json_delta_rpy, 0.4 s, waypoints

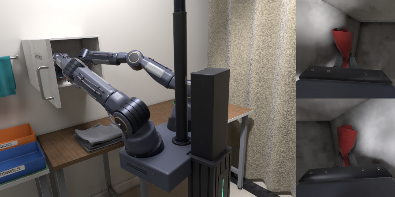R 810 -22 423, 81 -19 -56, -54 12 -83, 17. L 840 110 424, 81 -19 -55, 53 -12 84, 17. Base. Camera -545 752 665, 66 -70 -28, -74 -67 -6

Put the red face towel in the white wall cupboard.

{"right": {"position": {"x": -2.9, "y": 0.0, "z": -6.3}, "rotation": {"roll": -0.1, "pitch": 0.0, "yaw": -0.1}, "grip": 0.14}, "left": {"position": {"x": -2.6, "y": 1.2, "z": -6.4}, "rotation": {"roll": 0.2, "pitch": 0.5, "yaw": 0.2}, "grip": 0.14}, "base": {"forward": -0.3, "left": 0.8, "turn_left": 0.0}}
